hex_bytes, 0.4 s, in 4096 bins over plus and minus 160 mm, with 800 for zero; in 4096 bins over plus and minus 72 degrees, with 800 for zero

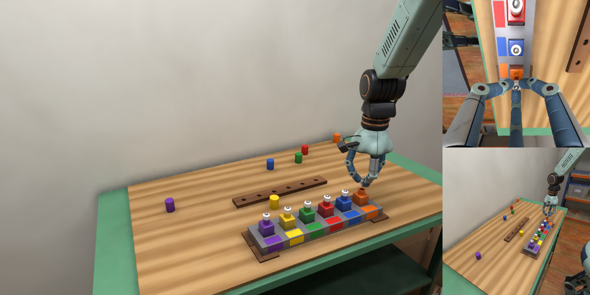R 357 410 642, 0 100 1, 17 -1 99, 10, tips 0 -13 146, 12 7 146, -11 6 146. Base. Camera 1376, -3 42 91, 100 6 0

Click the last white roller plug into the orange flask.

80A7FE87C800800800FFF800800800800800800800800800800800800
